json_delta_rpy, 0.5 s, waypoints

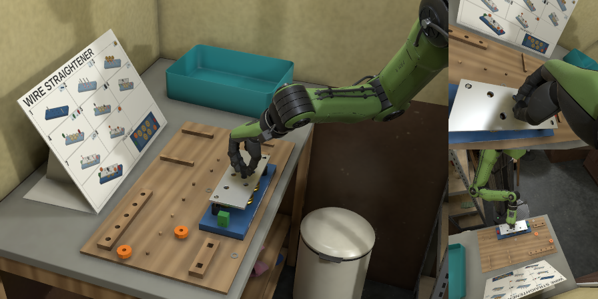R 365 -368 98, 0 -1 -100, 49 -87 1, 10, tips 15 34 124, 24 59 125, 6 59 125, -10 43 55. Base. Camera 699 574 808, -24 -80 -55, -96 28 2

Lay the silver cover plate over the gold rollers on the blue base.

{"arm": {"position": {"x": 0.2, "y": 0.3, "z": -9.0}, "rotation": {"roll": 0.1, "pitch": -0.4, "yaw": 1.8}, "grip": 0.00, "thumb": {"thumb_x": 2.3, "thumb_y": 16.5, "thumb_z": -5.6}, "index": {"index_x": -1.7, "index_y": -9.1, "index_z": -2.9}, "middle": {"middle_x": 0.0, "middle_y": -7.6, "middle_z": -3.3}, "ring": {"ring_x": 0.0, "ring_y": -0.7, "ring_z": 0.6}}}
